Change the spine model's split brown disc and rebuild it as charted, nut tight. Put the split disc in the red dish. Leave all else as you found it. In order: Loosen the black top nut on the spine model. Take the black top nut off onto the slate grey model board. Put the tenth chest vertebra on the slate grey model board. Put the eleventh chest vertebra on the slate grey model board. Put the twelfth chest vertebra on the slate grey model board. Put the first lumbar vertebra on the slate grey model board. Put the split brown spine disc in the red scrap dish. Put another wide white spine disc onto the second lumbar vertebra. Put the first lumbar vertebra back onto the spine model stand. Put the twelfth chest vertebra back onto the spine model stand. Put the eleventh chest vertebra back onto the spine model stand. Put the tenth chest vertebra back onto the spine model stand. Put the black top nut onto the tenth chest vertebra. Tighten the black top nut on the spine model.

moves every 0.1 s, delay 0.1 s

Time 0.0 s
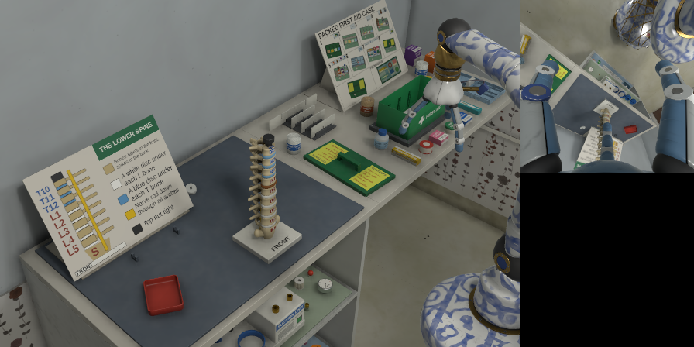C537 R604725589500600501447500415142t500418647i571541647m429541647e636670514

hold
B502500500
B507499500
B515497500
B522496500
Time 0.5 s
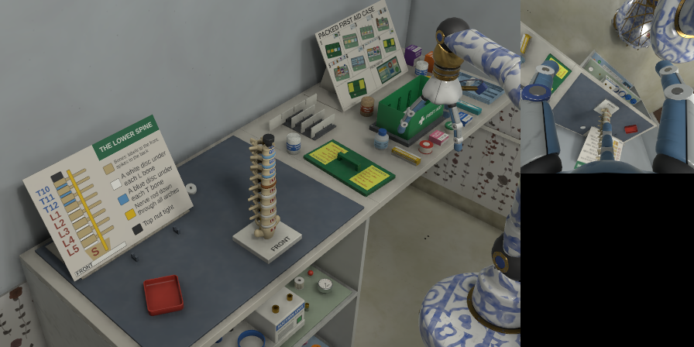C537 R603725590499600501447501415142t500418647i571541647m429541647e635670515

B529495500
B535494500
B540493500
B544492499
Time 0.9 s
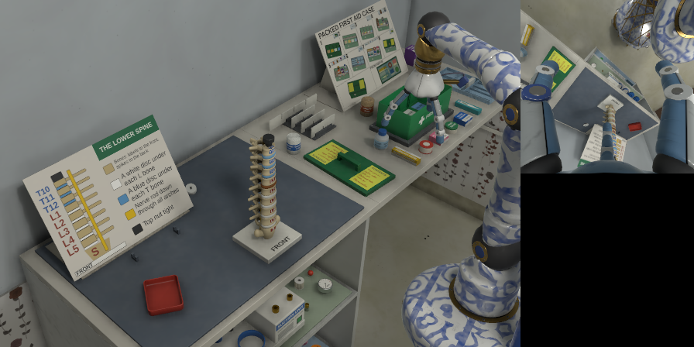C537 R595725598499600501447500415142t500418647i571541647m429541647e626670523

B547492499
B548492500
B548492500
B547491500
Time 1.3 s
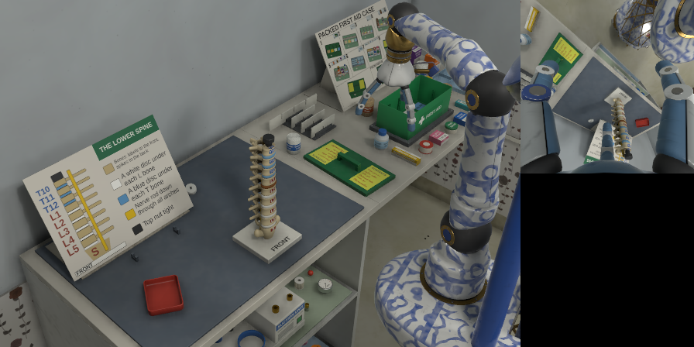C537 R578725613500600501447500415142t500418647i571541647m429541647e611670536

B545492500
B542493500
B537494499
B530495500
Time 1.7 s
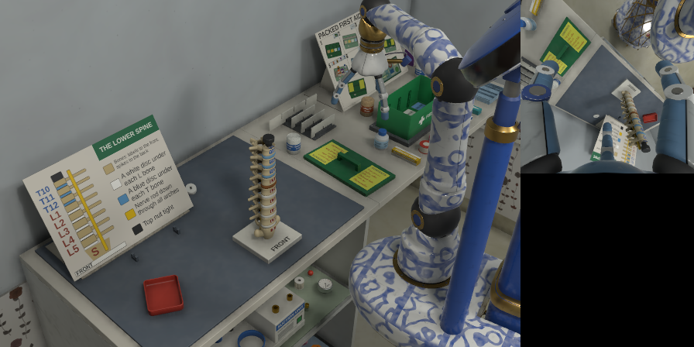C537 R564725625500600501447500415142t500418647i571541647m429541647e597670549

B524496500
B517497500
B510498500
hold
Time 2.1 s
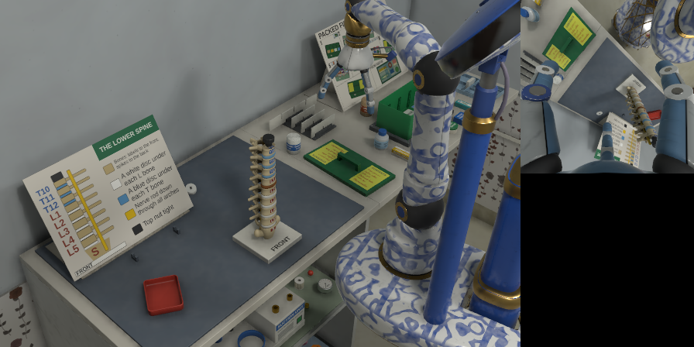C537 R557725632500600501447500415142t500418647i571541647m429541647e589670556

hold
hold
hold
R490498493500504500500t500503500i498499500m502499500
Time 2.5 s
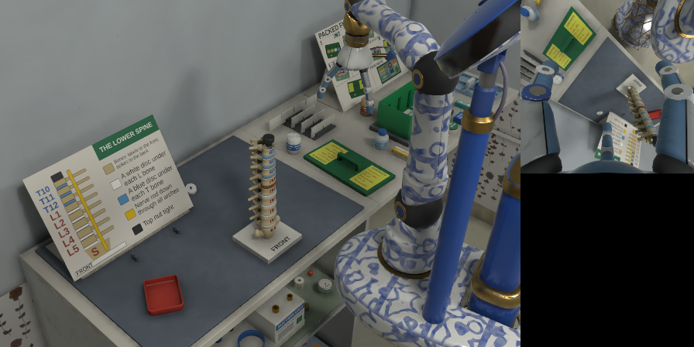C537 R557725632500600501447500415142t500418647i571541647m429541647e588670557

R478496485500509499500t500508500i493496500m507496500
R467494478500514499500t500512500i490494500m510494500
R460493475500516500500t500510500i491495500m509495500
R457493472499518500500t500508500i491495500m509495500
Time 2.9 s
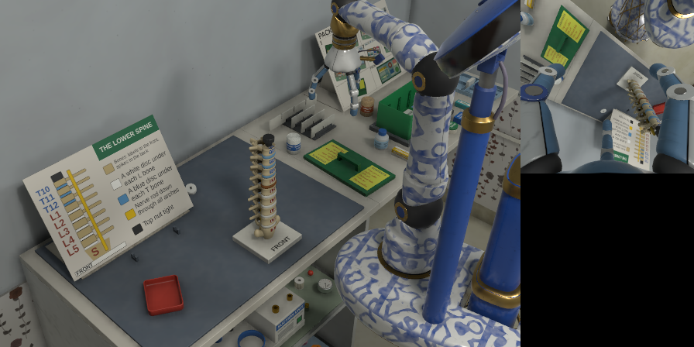C537 R549724626501600501437501422131t500426647i564537647m436537647e588670555

R456493471499518500500t500506500i491495500m509495500
R456493472500518501500t500505500i491495500m509495500
R457493472500518501500t500506500i491495500m509495500
R457492472499518501500t500507500i491495500m509495500
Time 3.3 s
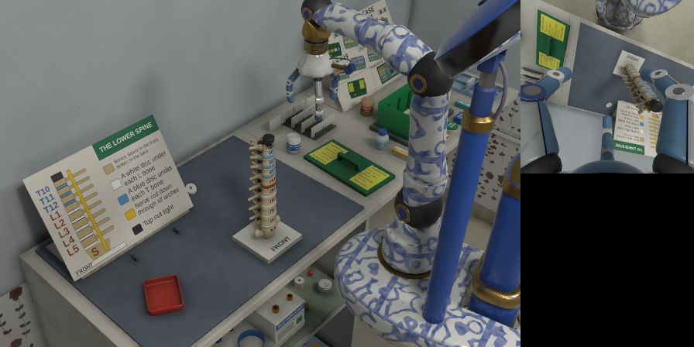C537 R528720613501600501417501444105t500437647i551530647m449530647e586670556

R456492472499518501500t500508500i491494500m509494500
R456493472500518501500t500508500i490494500m510494500
R459494473500517500500t500508500i490494500m510494500
R466495477500514500500t500508500i490494500m510494500
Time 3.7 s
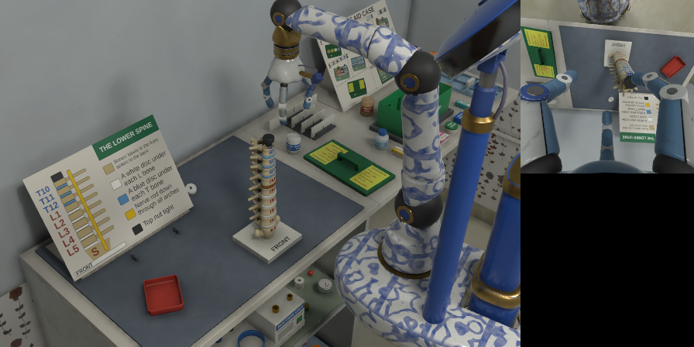C537 R512717602500600500407500464085t500445647i542524647m458524647e580670559

R475496484500510501500t500508500i489494500m511494500
R488497492t500510500i490495500m510495500
R496499497499501501500t500512499i495497499m505497499
R500500500t500513499i497498499m503498499
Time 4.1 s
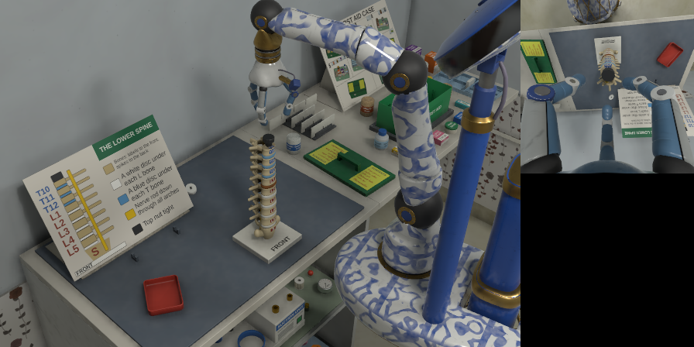C537 R501715594500600501402501479056t500458647i528516647m472516647e574672562

Rt500502499i496498499m504498499
Rt500502499i492496498m508496498
Rt500504500i500500501m500500501
Rt500503501i502501501m498501501
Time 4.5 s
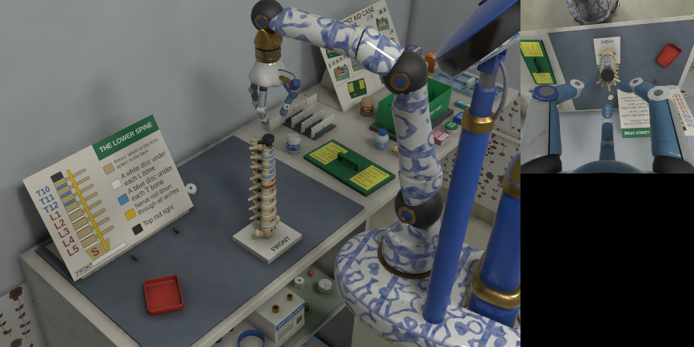C537 R501716594500600500402500479042t500465646i523513646m477513646e574672563

R500501500500501500500t500503501
R500506500500504500500
R500512500500508500500t500502500
R500518499500511500500
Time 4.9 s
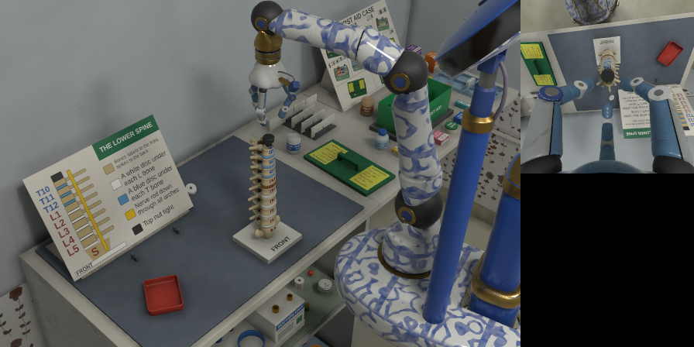C537 R501717594500600500402500483044t500469647i525515647m475515647e574672562

R500520499500512500500
R500517499501510500500
R499512499501513500500
R500506499500529500500
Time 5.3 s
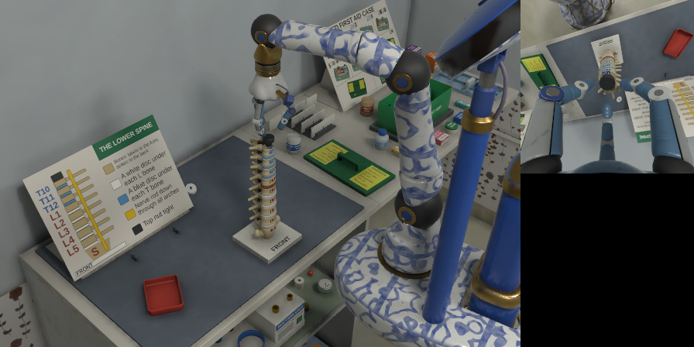C537 R501725594500600500400500499044t500470647i526515647m474515647e575671561

R500501500500543500500
R500500500500550500500
R500500500500551500500
R500500500501551500500
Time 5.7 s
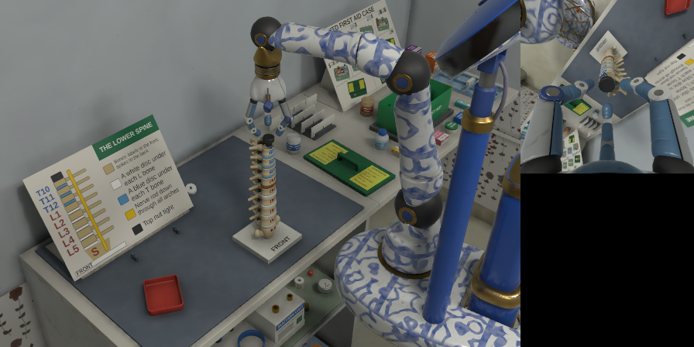C537 R501726594500600500418500557044t500470647i526515647m474515647e575671561

R500499500501551500500
R500500500500551500500
R500500500500551500500
R501500500501551500500
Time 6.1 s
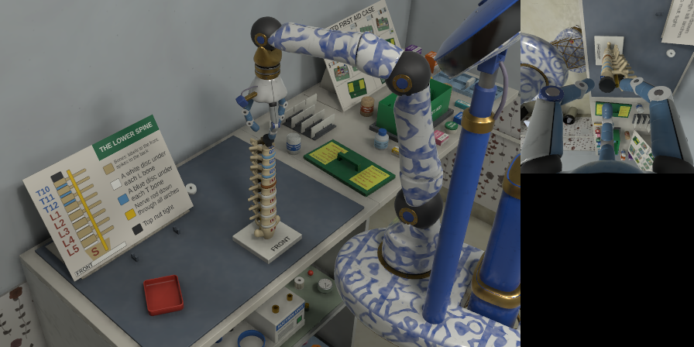C537 R501726594500600500470500595044t500470647i526515647m474515647e575671561

R501499500501551500500
R500499500500551500500
R500500501500551500500
R500500501501552500500
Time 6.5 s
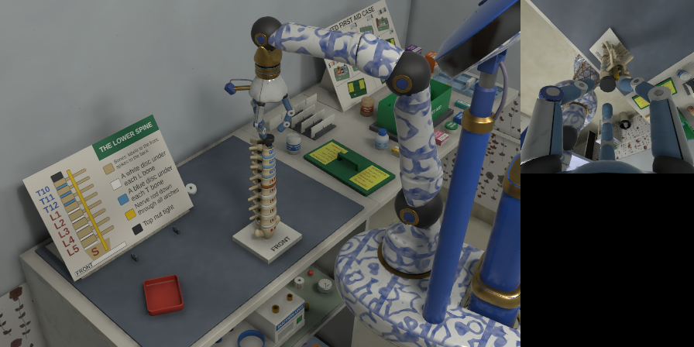C537 R501726594500600500542500591044t500470647i526515647m474515647e575671560

R500500500501551500500
R500500500500551500500
R500500500500551500500
R500500499501551500500
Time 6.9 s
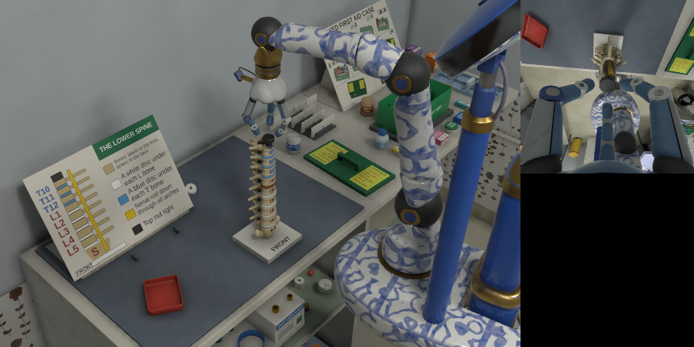C537 R501726594500600500596500528044t500470647i526515647m474515647e575671560

R500500500501545500500
R500499500500526500500
R500499500500509500500
hold
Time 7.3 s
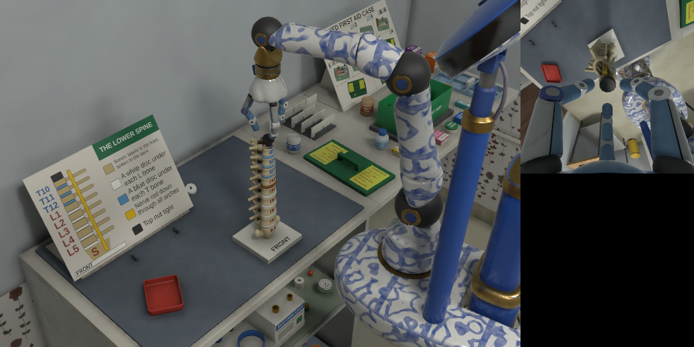C537 R501726594500600500598500478044t500470647i526515647m474515647e575671560

hold
R500507500
R500513500
R500515500500499500500
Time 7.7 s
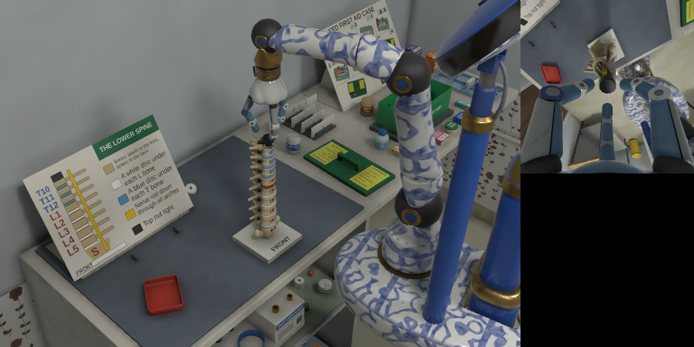C537 R501728594500600500597500477044t500470647i526515647m474515647e575671560

R501514500
R501509500
hold
hold
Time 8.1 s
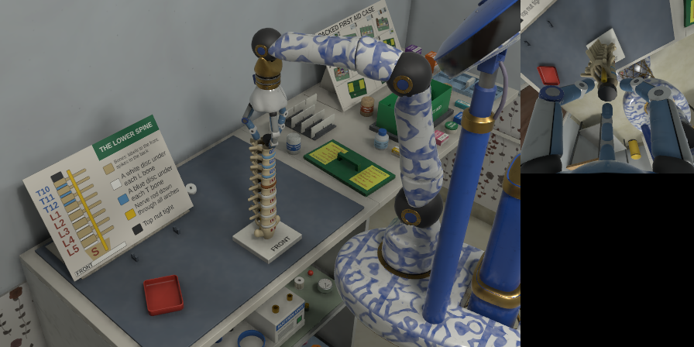C537 R501732594500600500598500478044t500470647i526515647m474515647e575671559

Rt500503500i497498500m503498500
Rt500505500i495497500m505497500
Rt500505500
Rt500505500i495497500m505497500
Rt500505500i495497500m505497500
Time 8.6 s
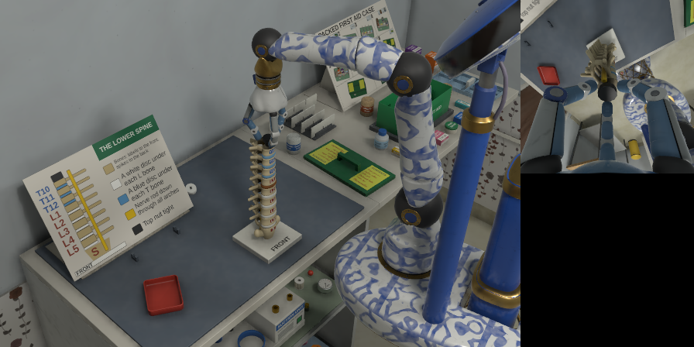C537 R501732594500600500598500478034t500475647i521512647m479512647e575671559

Rt500505500i495497500m505497500
Rt500505500i499499500m505497500
Rt500504498i494496497m506497497
Rt500511495i484491492m515492492
Rt500514493i481489489m518490489
R500499500500497500500m517490490
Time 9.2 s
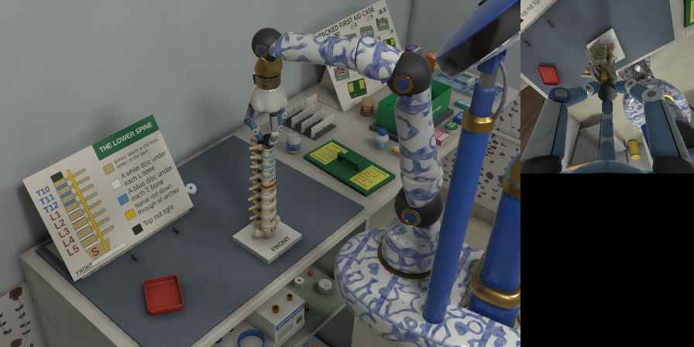C537 R501732594500600500598500478025t500479647i518511647m483510647e575671559

R500499500499484500500t500513494
R500499500499473500500
R500499500500475500500i484489491m518492491
R500499499500484500500t500515493i484485490m523493489
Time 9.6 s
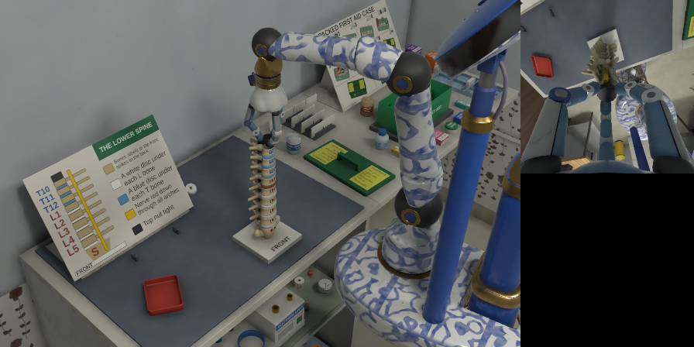C537 R501733594500600500600500498024t500480646i515512646m481507647e575671560

R500499500500489500500t500517492i483482488m526494487
R500499500500490500500t500518491i481480486m527494485
R500499500500490500500i481479486
R500499500500490500500i482478485m528495485
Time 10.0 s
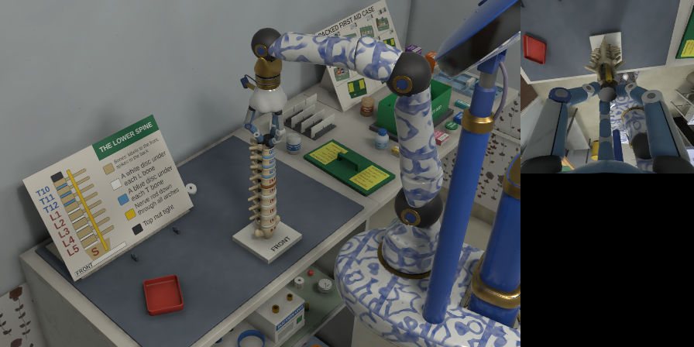C537 R501733594500600500598500518024t500481646i515514646m481506646e575671560

R500499500500490500500i483477485m528496485
R500499500500490500500i484475485
R500499501500489500500m529498485
R500499501500488500500i484474485
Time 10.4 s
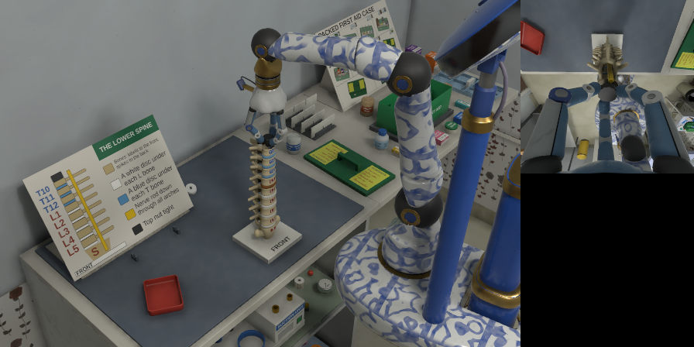C537 R501733594500600500595500531023t500481646i514515646m481505646e575671560

R500499501500487500500
R500499501500488500500i485473485m529500485
R500499501500492500500
Rt499518491i485473485m529500485
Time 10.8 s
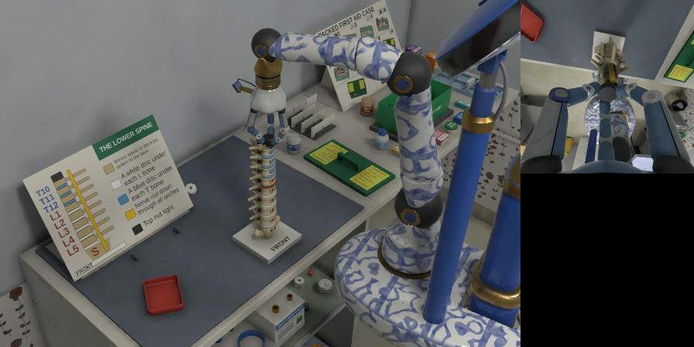C537 R501733594500600500589500545023t500481646i514514646m482506646e575671560

R499499501t499518491m526496486
Ri479478485m520492489
Ri476481484m514489491
R499500502500487500500t500515493i479485488m508491495
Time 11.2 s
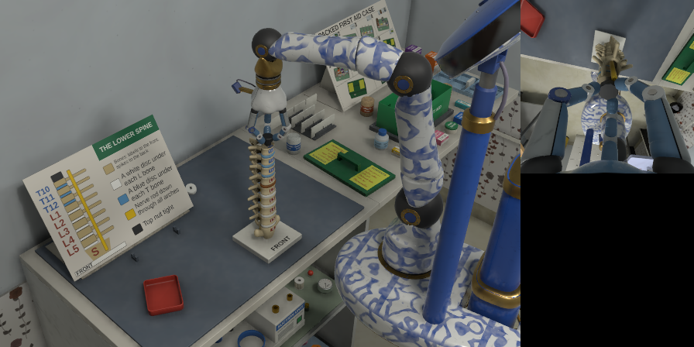C537 R502732594500600500587500549024t500480646i523508647m492514644e575671560

R499500502499466500500t500512495i482487491m504492497
R499500501499451500500t500510495i485488492m503494498
R498500501499446501500t500509496i488489493m503495498
R498500501499446501500t500508496i490489494m504496498
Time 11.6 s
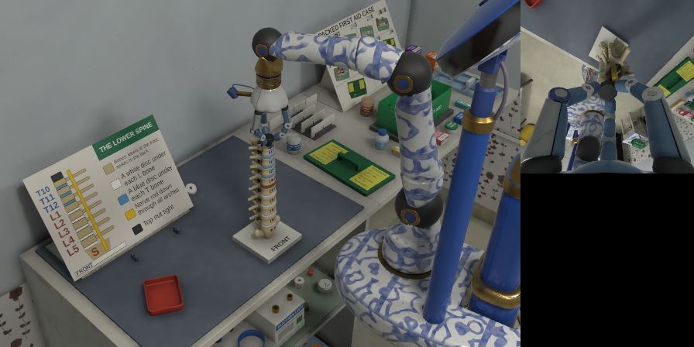C537 R502732594500600500560500580024t500479647i520510647m487512645e575671560

R498500500500446500500t500508497i491490495m504497498
R498500499500446500500t500508497i492491496m503497499
R498500499499445500500t500508497i494489496m503499499
R499500498499445500500m503500499
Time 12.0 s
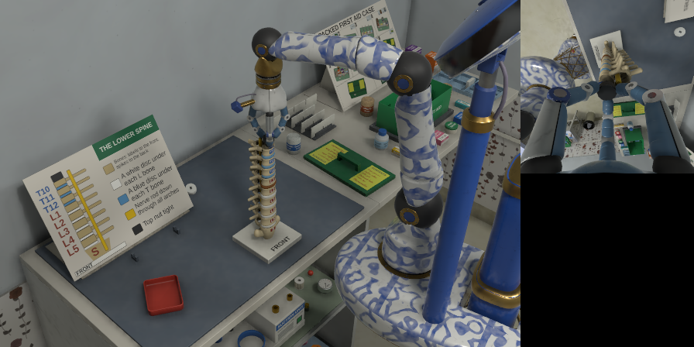C537 R502732594500600501486499599025t500478647i515515646m485510646e575671560

R499500498499445500500t500507497i497488496
R500500498499446500500m502499499
R500500498499446500500m502498499
R500500499499446500500i495490497
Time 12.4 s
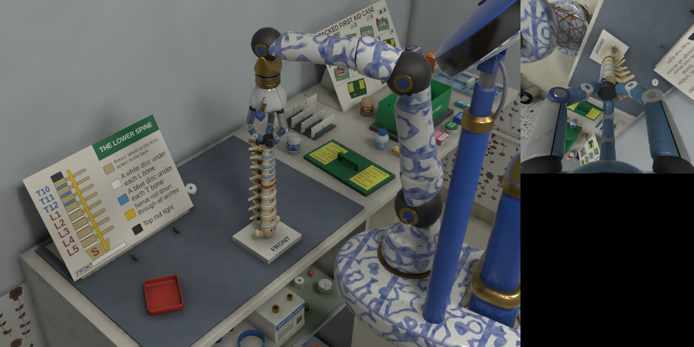C537 R501732594500600501420500560025t500478647i517512646m484511646e575671560

R500500499499446500500i495491497
R501500499499445500500
R501500499499446500500m503498499
R501500499499446500500
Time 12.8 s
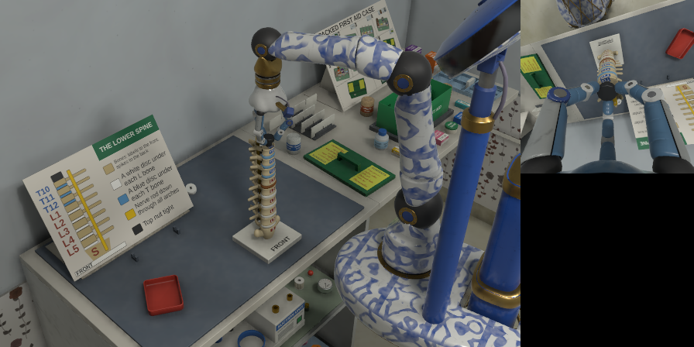C537 R501732594500600500401500486025t500479646i518511647m484511646e575671560

R501500499500446500500
R501500499500446500500
R501500500500446499500
R501500500500446499500
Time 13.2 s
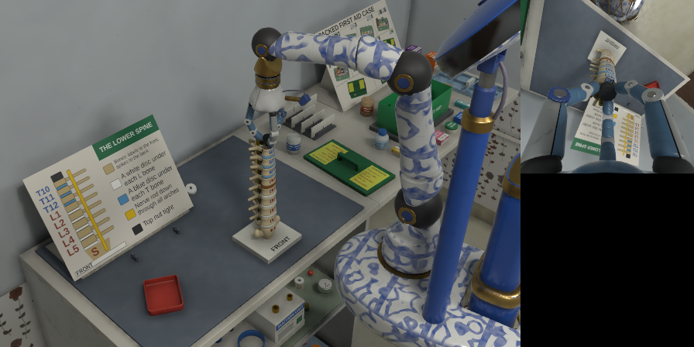C537 R501732594499600500440500420025t500479646i517511647m484511646e576671561

R501500500499446500500i495492497m503497499
R501500501499446500500
R501500501500446500500
R501500501500446500500
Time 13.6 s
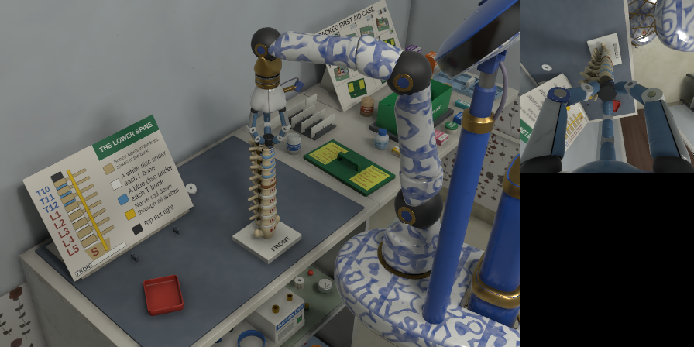C537 R501732594500600500515499401026t500479646i518511647m483511646e575671561

R501500501500447500500i495493497m503497499
R500500501500460500500t500503499i498496499m502499500
R500500501500481501500t500499500i501500500m501500500
Ri501500500m500501500
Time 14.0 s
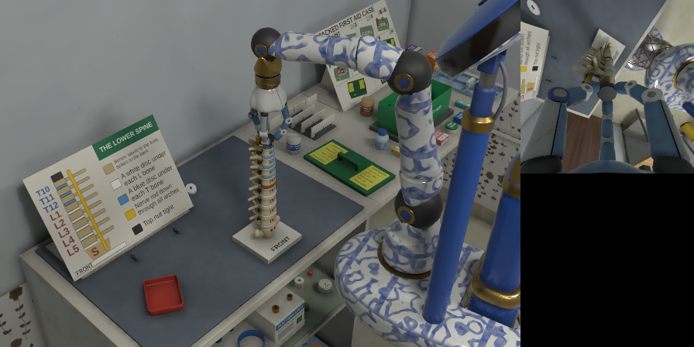C537 R501732594500600500576500435026t500479646i517511647m483511647e576671561

R500500501500500500500t500498500i502500500m499501500
Rt500498500i502501500m498501500
Rt500496500i503502500m497502499
Rt500497500i503502500m497502499
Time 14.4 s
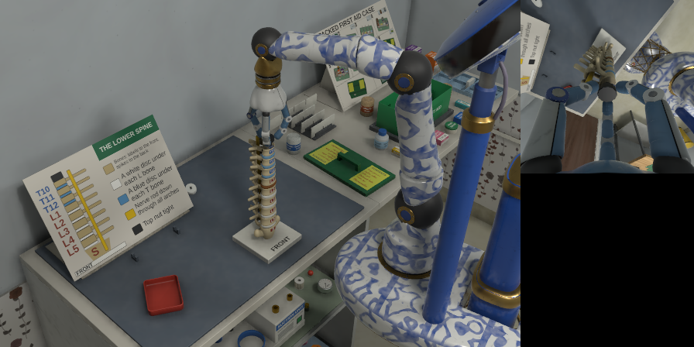C537 R501732594500600500579500438030t500477647i519512647m481512647e576671561

Ri503501500m497502500
Rm498501500
hold
hold
R500499500500508500500t500499500
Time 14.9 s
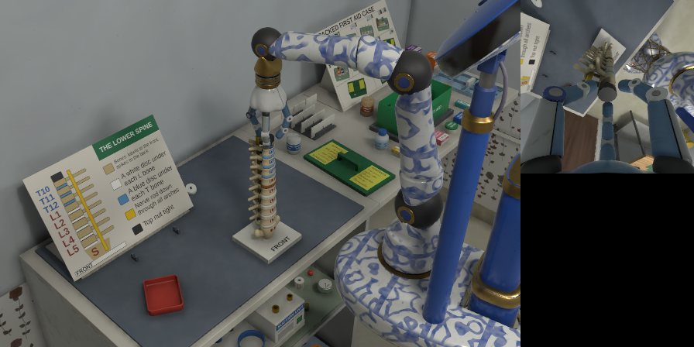C537 R501732594500600500579500438037t500474646i523514647m477514646e576671561

R500498500500518500500
R500499500500533500500
R500499500500547500500
R500500500500554500500
